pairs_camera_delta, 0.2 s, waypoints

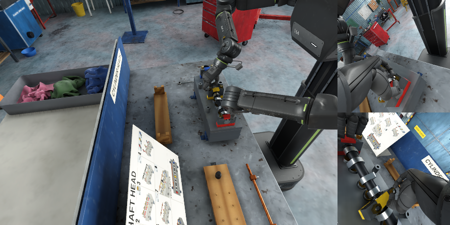R 200 -111 893, 9 67 73, -89 38 -24, 7, tips 14 26 90, 15 52 92, 6 37 54, -9 34 49, -18 34 44. L 266 11 772, 9 68 73, -33 71 -62, 5, tips 15 -26 90, 16 -51 92, 6 -37 54, -8 -34 49, -18 -34 43. Base. Camera 773, -9 -68 -73

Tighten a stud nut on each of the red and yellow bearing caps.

R: position x=+1 y=+0 z=-1 rotation rx=-3.3 ry=-22.1 rz=-24.3 grip=+5 thumb thumb_x=+0 thumb_y=-4 thumb_z=+0 index index_x=+0 index_y=+4 index_z=+0 middle middle_x=+0 middle_y=+0 middle_z=+0 ring ring_x=+0 ring_y=+0 ring_z=+0 little little_x=+0 little_y=+0 little_z=+0 | L: position x=+0 y=+1 z=-1 rotation rx=-2.9 ry=-22.3 rz=-24.1 grip=+4 thumb thumb_x=+0 thumb_y=+3 thumb_z=+0 index index_x=+0 index_y=-4 index_z=+0 middle middle_x=+0 middle_y=-1 middle_z=+0 ring ring_x=+0 ring_y=+0 ring_z=+0 little little_x=+0 little_y=+0 little_z=+0 | base forward=+0 left=+0 turn_left=+0.0
